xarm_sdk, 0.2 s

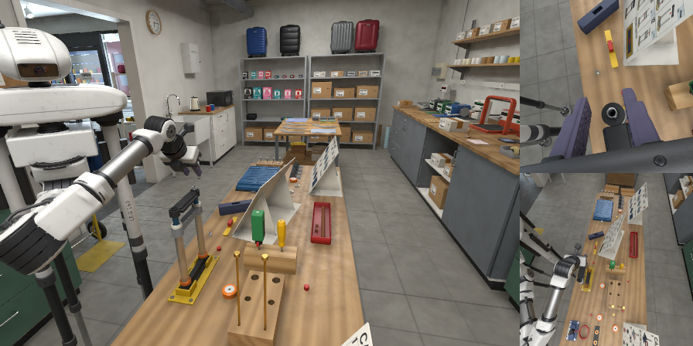R 340 354 379, -45 45 -77, 71 71 0, 34. Base. Camera 1183 107 685, -80 48 -35, 53 85 -3
arm.set_servo_cartesian([340.3, 353.8, 379.0, -179.9, -39.7, 135.0])
arm.set_gripper_position(263)
base.move(0.0, 0.0, 0.0)

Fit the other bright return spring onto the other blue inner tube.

arm.set_servo_cartesian([339.9, 353.8, 378.9, -180.0, -39.6, 135.0])
base.move(-17.7, -1.0, 0.0)
